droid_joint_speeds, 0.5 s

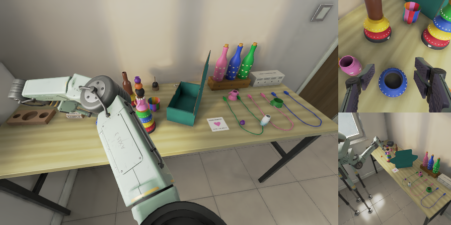R joints -39 106 -115 58 -97 112 127, 634 477 94, 53 -51 -68, -65 -76 6, 72. Torso joints 613. Base. Camera 236 20 547, 70 17 -69, 24 -97 0

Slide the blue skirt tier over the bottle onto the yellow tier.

[0.00, -0.05, -0.02, 0.01, -0.02, -0.04, 0.04, 0.40, 0.000, 0.000, 0.000, 0.000]
